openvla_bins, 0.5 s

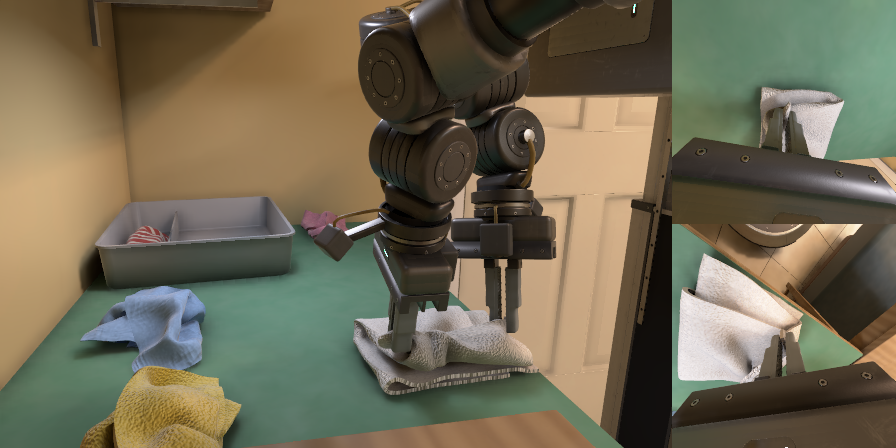R 196 113 570, 1 100 -3, 87 -2 -50, 7. L 70 122 533, -4 89 45, -16 -45 88, 6. Base. Camera 301, 0 -97 -24

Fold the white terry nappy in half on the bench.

129 141 126 127 128 128 13 129 141 126 131 125 128 10 128 128 128
